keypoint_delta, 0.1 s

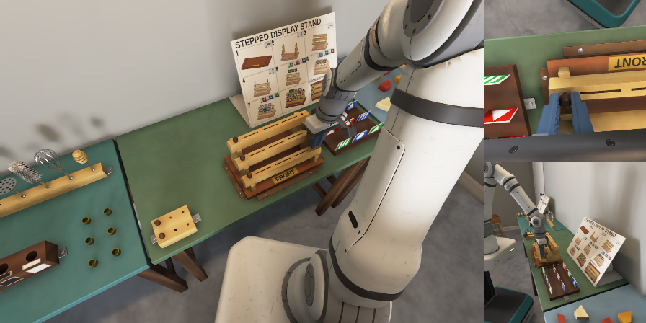R 232 584 457, 0 100 0, -89 0 -46, 14. Camera 674, 0 83 55, 100 0 0

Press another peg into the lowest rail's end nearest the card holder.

R500511500488500494512500507
